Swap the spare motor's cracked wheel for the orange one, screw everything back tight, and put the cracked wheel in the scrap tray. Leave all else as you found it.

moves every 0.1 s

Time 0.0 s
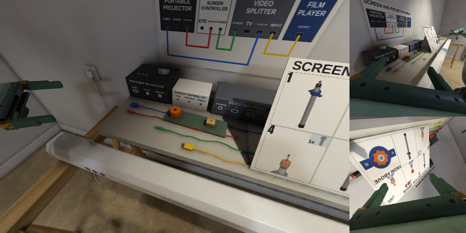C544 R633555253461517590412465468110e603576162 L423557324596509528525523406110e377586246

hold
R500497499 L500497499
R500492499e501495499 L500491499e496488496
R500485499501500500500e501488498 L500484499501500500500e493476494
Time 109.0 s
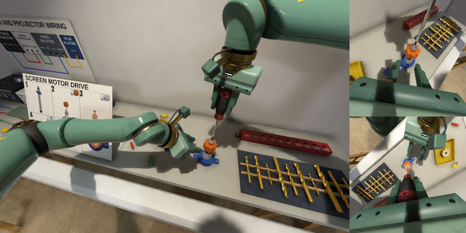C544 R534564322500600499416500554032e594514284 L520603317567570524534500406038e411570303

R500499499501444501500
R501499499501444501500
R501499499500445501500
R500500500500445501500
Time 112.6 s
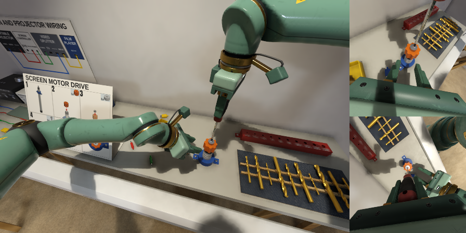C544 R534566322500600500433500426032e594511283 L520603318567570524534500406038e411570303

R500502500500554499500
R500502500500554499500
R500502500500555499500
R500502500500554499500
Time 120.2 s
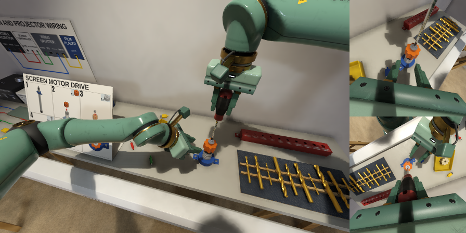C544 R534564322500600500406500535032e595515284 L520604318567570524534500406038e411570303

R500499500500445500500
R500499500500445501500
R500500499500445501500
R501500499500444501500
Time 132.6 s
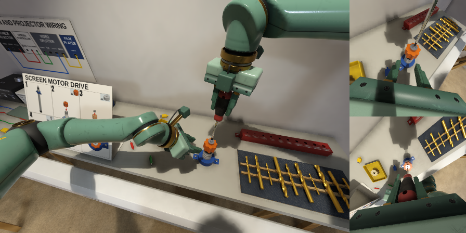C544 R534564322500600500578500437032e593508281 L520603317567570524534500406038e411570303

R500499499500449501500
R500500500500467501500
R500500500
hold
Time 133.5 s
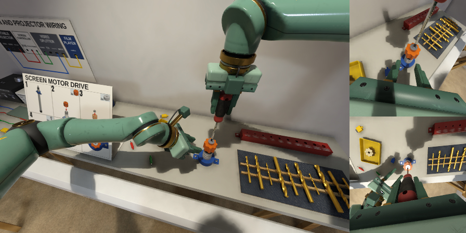C544 R534566322500600500599500488032e593508281 L520603317567570524534500406038e411570303

R500502499500539499500
R500502499500551499500
R500502499500553500500
R500502500500555500500
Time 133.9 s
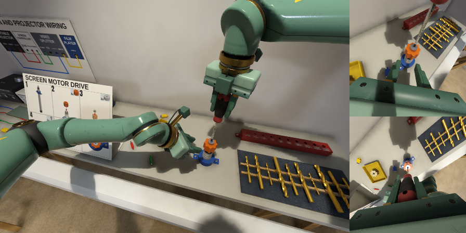C544 R534566322500600501570500429032e593509282 L520603317567570524534500406038e411570303

R500502500499555500500
R500502500499554500500
R500502499500553499500
R500502499500554499500
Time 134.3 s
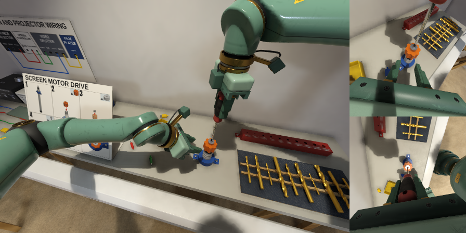C544 R534566322500600500497500400032e594510282 L520603317567570524534500406038e411570303

R500502499500554500500
R501502499500554500500
R500502499500554500500
R500502500500555499500
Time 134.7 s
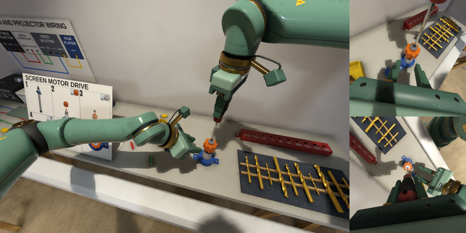C544 R534566322500600500434500425032e594512283 L520603317567570524534500406038e411570303

R500502500499555499500
R500502500500554500500
R500502499500554500500
R500502499500554499500
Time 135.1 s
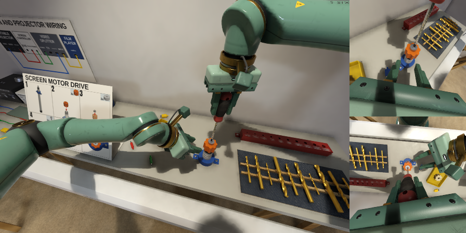C544 R534566322500600500400500506032e595514284 L520603317567570524534500406038e411570303

R500502500500554499500
R500502500500554499500
R500502500500554500500
R500502500500554500500e502511503
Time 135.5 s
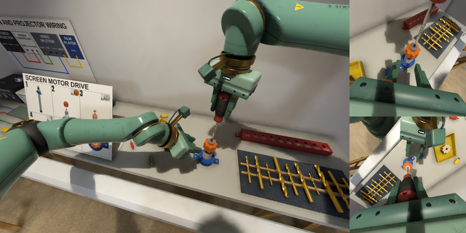C544 R534566322500600500435500576032e595517284 L520603317567570524534500406038e411570303

R500502500500554499500
R500502500500554499500
R500501500500550500500
R500497500500525500500
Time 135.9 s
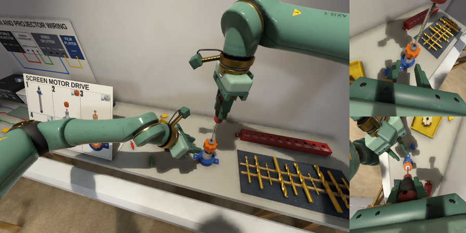C544 R534567322500600500508500600032e595521286 L520604318567570524534500406038e411570303

R500493499500496500500
R500493499500471500500
R500496499500453501500
R500499500500446501500
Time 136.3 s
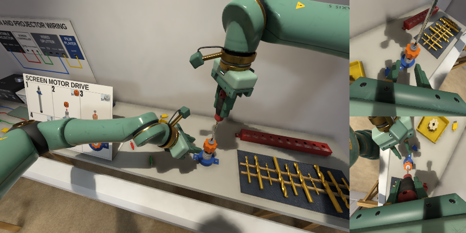C544 R534565322500600500483500598032e595518285 L520604318567570524534500406038e411570303

R501500500501445501500
R500499499501445501500
R500499499500445500500
R500499499500445500500
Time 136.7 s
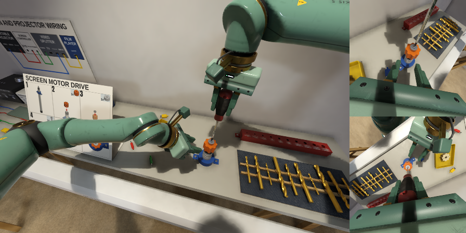C544 R534565322500600500410500544032e595515284 L520604318567570524534500406038e411570303

R500500500500445501500
R500500500500444501500
R500499500501444501500
R500499499501444501500
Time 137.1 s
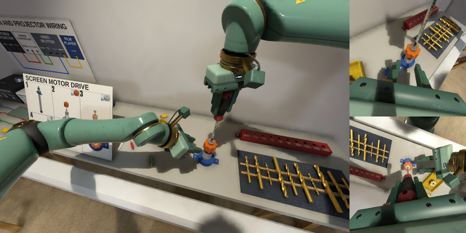C544 R534565322500600500407500464032e594513283 L520604318567570524534500406038e411570303

R500499499500445501500
R499499500500444501500
R500500500500445501500
R500500499500445500500
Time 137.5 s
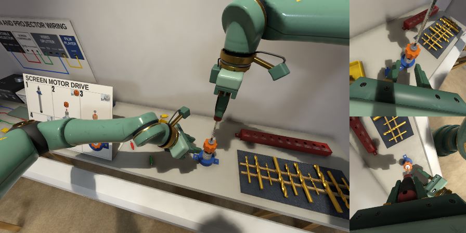C544 R534565322500600500465500406032e594511282 L520604318567570524534500406038e411570303

R500499499500445501500
R500499499500444501500
R500499500500445501500
R500499500500446501500
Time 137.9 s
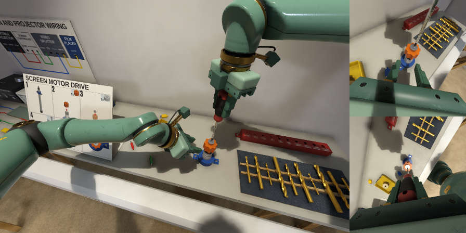C544 R534565322500600500546500411032e593509282 L520604318567570524534500406038e411570303

R500499500501445501500
R500499499501444500500
R500500499500448500500
R499500499500469500500
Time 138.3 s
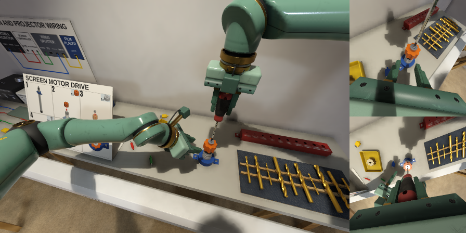C544 R534565322500600500596500472032e593508281 L520604318567570524534500406038e411570303

R499499499500489500500
R500499499500498500500
hold
R500500500500499500500
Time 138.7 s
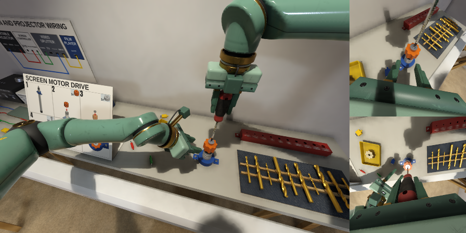C544 R534565322500600500598500482032e593508281 L520604318567570524534500406038e411570303

R500504500500494500500
R500507499500493500500
R500505499500513500500
R500503499500537500500
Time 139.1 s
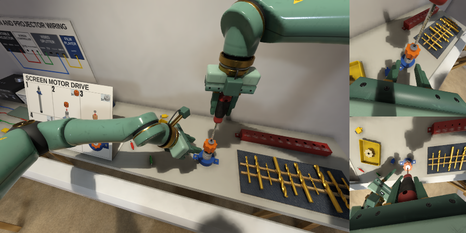C544 R534567322500600500598500479032e593508282 L520604318567570524534500406038e411570303

R500503499499549500500
R500503500499553500500
R500503500499553500500
R500503499500552500500
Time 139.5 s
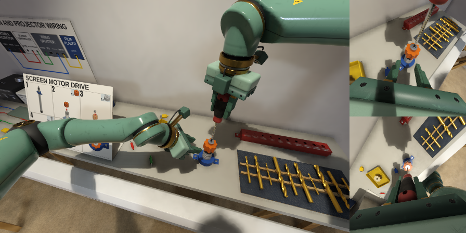C544 R534567323500600500557500418032e593510282 L520604318567570524534500406038e411570303

R500503499500552499500
R500503500500552500500
R500503500499553500500
R500503500500553500500
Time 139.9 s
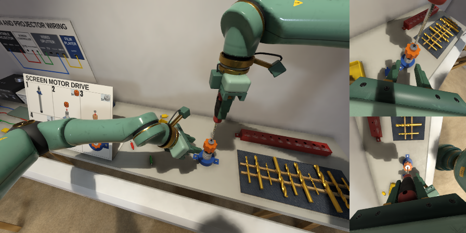C544 R534567323500600500483500401032e594511283 L520604318567570524534500406038e411570303

R500503499500552500500
R500503499500552500500
R500503500500552500500
R500503500499553500500
